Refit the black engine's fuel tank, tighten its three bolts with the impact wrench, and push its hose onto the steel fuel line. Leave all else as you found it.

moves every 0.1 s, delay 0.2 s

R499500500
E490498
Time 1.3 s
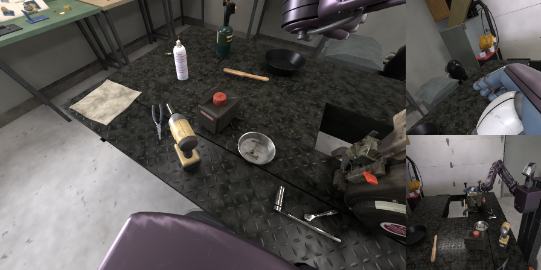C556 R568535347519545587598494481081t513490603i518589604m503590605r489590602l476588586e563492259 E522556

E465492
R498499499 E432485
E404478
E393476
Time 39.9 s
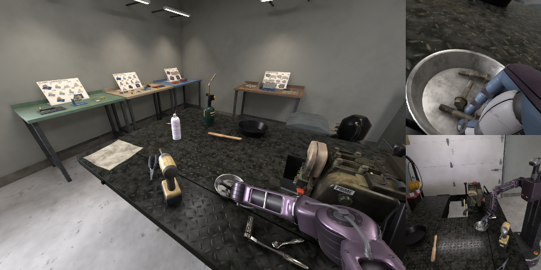C529 R530648367467591524559500581001t513529605i513548605m505537562r492534556l482533551e569582288 E519529

Rt500507497i501492497m500500497r500500497l500500498
hold
Rt500509497i502491497l501500498
Rm500500497r500500498l501500498
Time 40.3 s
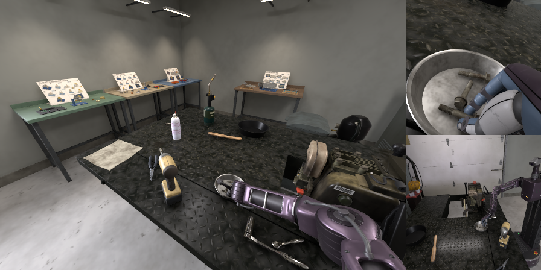C529 R530648367467591524559500581000t513531605i513547606m505537562r492534555l482533550e569582288 E519529

Rr500500498
Rt500508498m500500497r500500498l500500498
hold
Rm500500498r500500498l500500498 E498500
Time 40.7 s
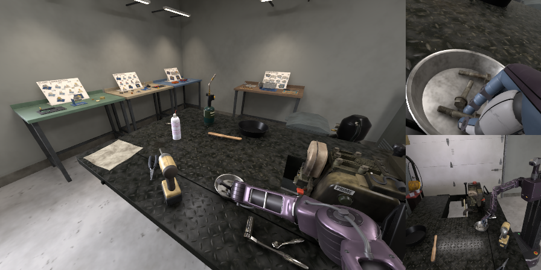C529 R530648367467591524559500581000t513531604i514546606m505537558r492534552l483533547e569582288 E519529

E483499
E455497
E420495
E389493
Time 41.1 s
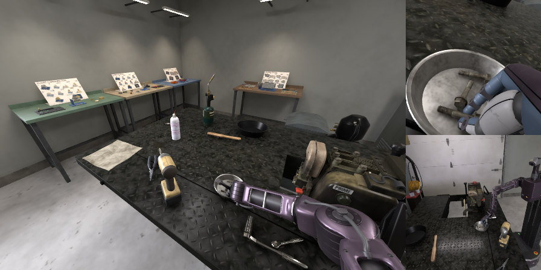C529 R526648368466591523556500583000t513531605i515547606m505537555r492533550l482533545e567582290 E517529

E371492
E368492
E381493
E408494
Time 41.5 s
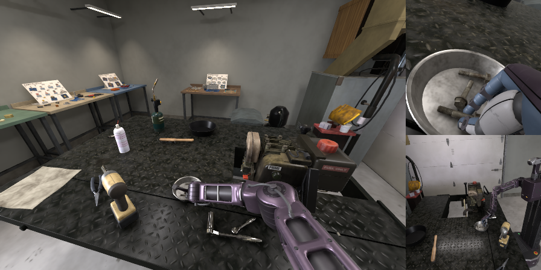C527 R472649367460591509521500598000t513531605i515547606m505537555r492533550l482533545e539583310 E495527

E444496
hold
hold
hold
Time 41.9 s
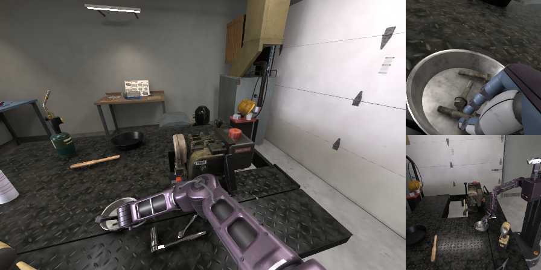C526 R415649342460591491478500598000t513531605i515547606m505537555r492533550l482533545e500584319 E470526

hold
Rt501508498m500501499r500501499l500501499
hold
R500498499
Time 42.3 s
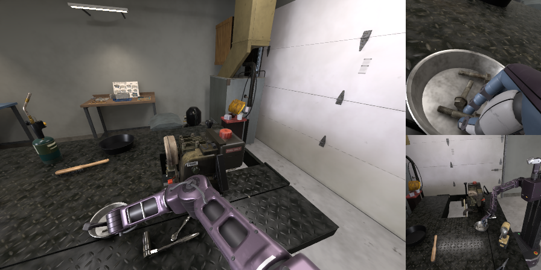C526 R411649339461591490475500597000t514531605i515547606m505537555r492534549l482534545e497584319 E468526

R500488499
R499476500500501501500t501507498i500493498r499501500
R499465502498504503500t501505498i500494498m500499501l500500501
R499460505496507505500m500499502r500501501
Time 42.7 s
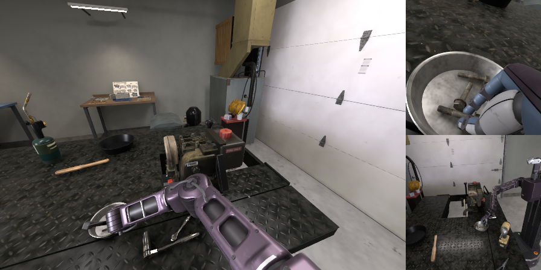C526 R411646339460591490475500597000t514531605i514547606m505538554r492535549l482534544e498581319 E468526

R498459508493510508500
R497460510490512510500r500500501l500500501
R497461511489514511500
R498461511489515511500
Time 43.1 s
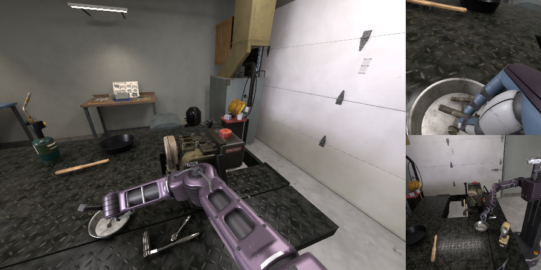C526 R410630342451586487487507599000t514531605i514547606m505537556r492535550l482534545e500575322 E468526

R499462512489515511500
R500463512489514511500
R501465513489514511500
R502466513489515511500
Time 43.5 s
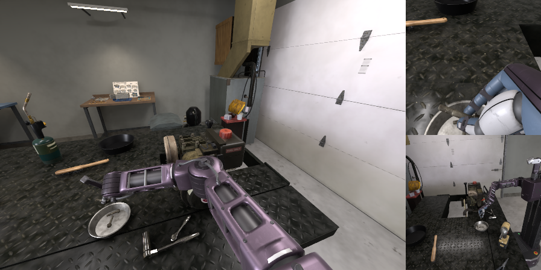C526 R409615347436576486504521598000t514531605i514547606m505537556r491535550l482534546e503570324 E468526

R502467514488515511500
R503468514488515511500
R505469514489515511500
R507471514489515510500
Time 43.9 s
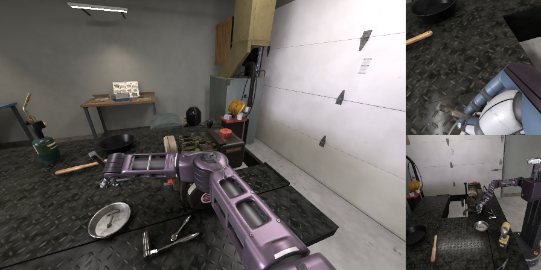C526 R409604352425565488517536592000t514531604i514547606m505537556r491535550l482534546e505567324 E468526

R508472514489514510500
R508473514488514510500
R509474515488515511500
R510475515488515510500
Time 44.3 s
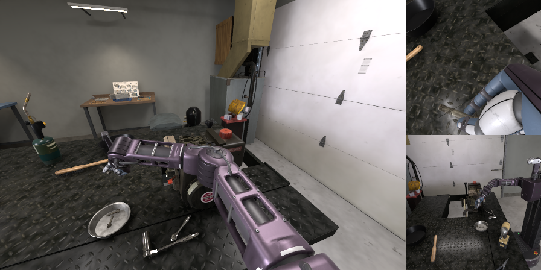C526 R412593358415553495527552581000t514531604i514547606m505537556r491535550l482534546e507564325 E468526

R511476515489515510500
R512477514489515510500
R513479514488515510500
R514480514488514510500
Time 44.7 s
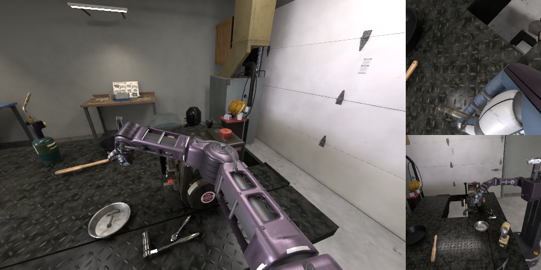C526 R415583365409541505534568565000t514531604i514547606m505537556r491535550l482534546e510562326 E468526

R515481514488514510500
R515482514489514510500
R515484513488514510500
R514486511488515510500
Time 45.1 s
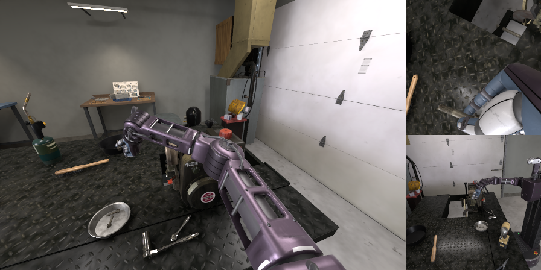C526 R422574372406529519534583543000t514531604i514547606m505537556r491535550l482534546e514560327 E468526

R514488510488515510500
R514489509488514510500
R513490508488514510500
R513490508488514510500
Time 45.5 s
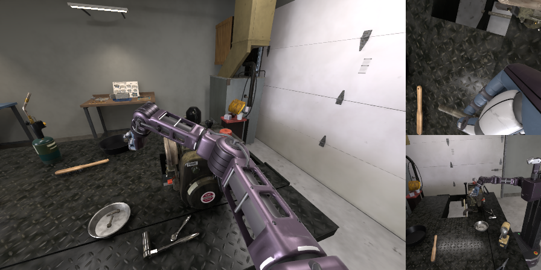C526 R427570377407521531530592525000t514531604i514547606m505537556r491535550l482534546e516559327 E468526

R512491507488514510500t500505499m500500501r500500501
R513491507487514510500e507496501
R513492506487514510500e508495501
R514492507487514510500
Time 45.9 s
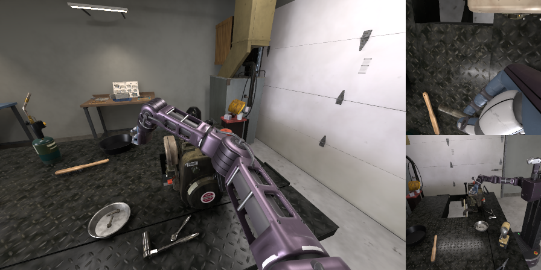C526 R432566381412515545519598505000t514531605i514547606m505537557r492535550l482534546e518559328 E468526

R514492507488514510500
R515492507488514510500
R516493507488514510500
R518492508487514510500
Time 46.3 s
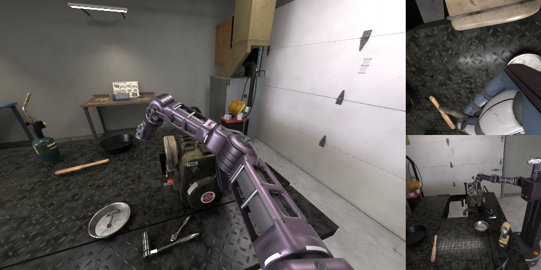C526 R438563384420513558505599485000t514531605i514547606m505537557r492535551l482534546e521557328 E468526

R520492509487513511500
R521492509488513511500
R523493509488514511500
R524493508488514510500
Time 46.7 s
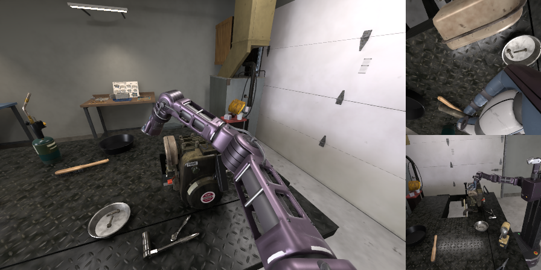C526 R446560389431514571485593467000t514531605i514547606m505537557r492535551l482534546e526557328 E468526

R524493508487513511500
R524493507487513511500
R525494507487513511500
R525495506488513511500
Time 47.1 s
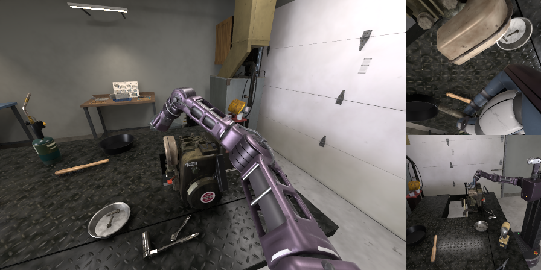C526 R456558393443518580465583456000t514531605i514547606m505537557r492535551l482534546e532558329 E468526

R526496506488513512500
R526495505487513512500
R526495504487512512500
R526495504488512512500
